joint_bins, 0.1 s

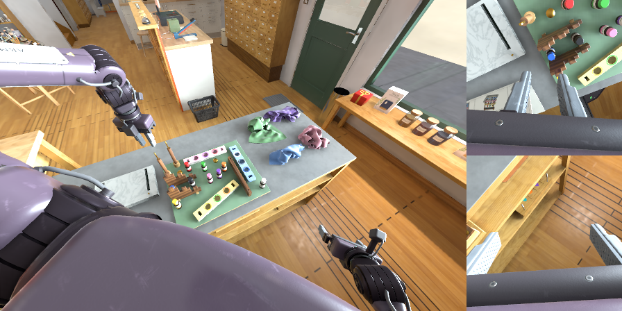R joints -46 19 7 136 -14 -49 28, 369 -259 193, 64 0 -77, 1 -100 0, 110. L joints 4 121 -22 110 -63 24 128, 352 497 348, 0 -1 -100, 33 -95 1, 32. Torso joints 887. Base. Camera 120 33 791, 56 25 -79, 41 -91 0

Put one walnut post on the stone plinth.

128 128 128 128 128 128 128 255 112 118 135 116 130 121 133 74 128 128 128 128
